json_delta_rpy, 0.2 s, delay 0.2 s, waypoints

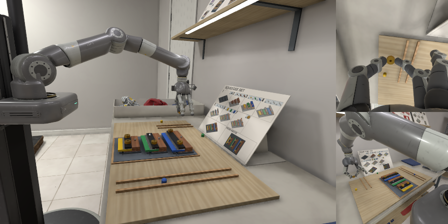R 712 299 96, 1 -1 -100, 16 -99 1, 20, tips 0 -26 176, 30 105 171, 0 17 178, -30 106 170. Base. Camera 449 -776 341, 16 96 -23, 99 -16 4

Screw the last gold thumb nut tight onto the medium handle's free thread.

{"arm": {"position": {"x": -33.4, "y": -46.7, "z": 0.0}, "rotation": {"roll": -0.1, "pitch": 0.1, "yaw": 40.7}, "grip": 0.03, "thumb": {"thumb_x": 0.0, "thumb_y": 3.6, "thumb_z": -1.0}, "index": {"index_x": 0.0, "index_y": -0.1, "index_z": 0.1}, "middle": {"middle_x": 0.0, "middle_y": -5.3, "middle_z": -1.7}, "ring": {"ring_x": 0.0, "ring_y": -0.4, "ring_z": 0.2}}, "base": {"forward": 0.0, "left": 0.0, "turn_left": 0.1}}
